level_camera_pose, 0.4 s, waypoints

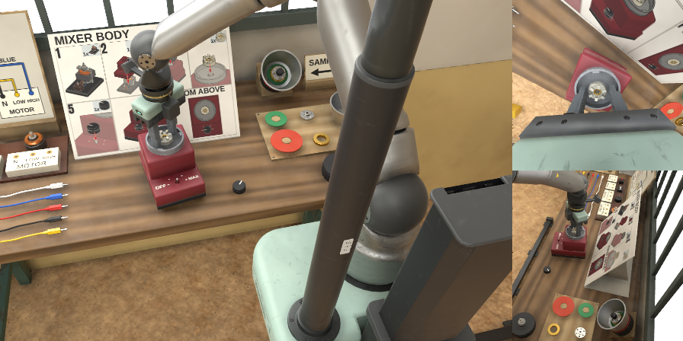R -183 752 779, 0 100 0, 59 0 80, 40. Camera 884, 2 74 67, 100 -3 0
R454688445500600500559500580040

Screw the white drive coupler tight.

R454688445500600500559500581029
